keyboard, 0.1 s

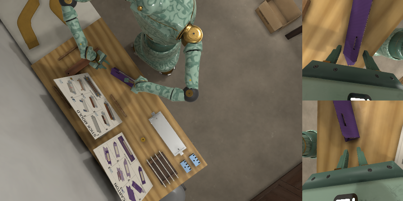R -290 1478 316, 37 91 -17, -59 9 -81, 26. L -92 1487 187, -23 97 13, 54 1 84, 66. Base. Camera 1528, 1 100 5, 100 -1 0

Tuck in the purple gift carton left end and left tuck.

R> d1 f1 s1 k1 q1 j1 z38 L> d13 r3 s8 i1 e1 j3
